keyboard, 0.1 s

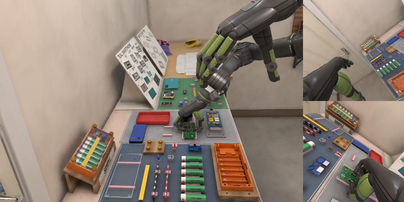R 106 522 824, -1 99 -11, -99 1 13, 17, tips 17 24 106, 17 69 107, 6 44 69, -10 41 61, -21 40 55. L 139 154 412, 0 100 0, 99 0 -12, 96, tips 15 12 123, 21 -106 124, 4 -106 125, -13 -107 122, -28 -104 102. Base. Camera 1368, -3 42 91, 100 7 0

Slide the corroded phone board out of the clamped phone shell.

R> r3
